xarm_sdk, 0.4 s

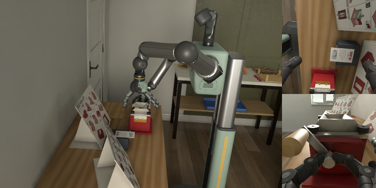R 411 -218 105, -1 100 -7, 100 2 8, 10, tips 0 -16 143, 23 78 145, 0 12 144, -23 78 145. L 441 296 306, -1 0 -100, 100 1 -1, 106, tips 0 69 145, 23 -103 129, 0 -54 146, -23 -104 128. Base. Camera 404 1721 909, 2 -94 -35, -100 -4 6
right.set_servo_cartesian([411.3, -218.4, 104.6, 130.2, -83.7, 140.7])
right.set_gripper_position(70)
right.move_thumb(0.0, -15.7, 143.1)
right.move_index(23.0, 77.7, 145.5)
right.move_middle(0.0, 12.3, 144.3)
right.move_ring(-23.0, 77.6, 145.0)
left.set_servo_cartesian([440.5, 296.3, 306.1, -179.6, 0.2, 90.3])
left.set_gripper_position(715)
left.move_thumb(0.0, 69.3, 145.0)
left.move_index(23.0, -102.5, 129.3)
left.move_middle(0.0, -54.4, 146.4)
left.move_ring(-23.0, -103.6, 128.0)
base.move(0.0, 0.0, 0.0)

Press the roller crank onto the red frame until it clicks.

right.set_servo_cartesian([411.0, -217.4, 105.1, 128.4, -83.8, 142.7])
right.set_gripper_position(0)
right.move_thumb(0.0, 10.9, 128.9)
right.move_index(23.0, 75.7, 146.5)
right.move_middle(0.0, -24.6, 121.1)
right.move_ring(-23.0, 74.6, 146.0)
left.set_servo_cartesian([440.4, 296.6, 306.0, -179.6, 0.2, 90.3])
left.set_gripper_position(710)
left.move_thumb(0.0, 69.0, 145.1)
left.move_index(23.0, -103.7, 128.2)
left.move_middle(0.0, -54.6, 146.4)
left.move_ring(-23.0, -103.7, 127.9)
base.move(0.0, 0.2, 0.0)
